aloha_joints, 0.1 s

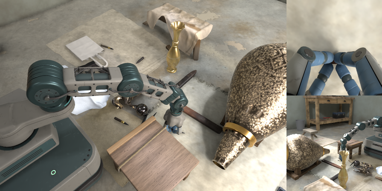R joints 17 9 96 41 0 43 76, 648 -261 23, 0 0 -100, -21 -98 0, 13, tips 0 -14 156, 12 0 156, 0 17 156, -16 0 157. Torso joints 21. Camera 143 -580 1008, 43 47 -77, 74 -68 0
[0.305, 0.149, 1.677, 0.717, 0.004, 0.747, 1.329, 0.08, 0.000, -0.014, 0.156, 0.012, 0.000, 0.156, 0.000, 0.017, 0.156, -0.016, 0.000, 0.157, 0.021]

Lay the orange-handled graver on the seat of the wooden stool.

[0.308, 0.147, 1.688, 0.706, 0.003, 0.750, 1.329, 0.00, 0.000, -0.001, 0.148, -0.009, 0.000, 0.143, 0.000, -0.004, 0.143, 0.007, 0.000, 0.143, 0.021]
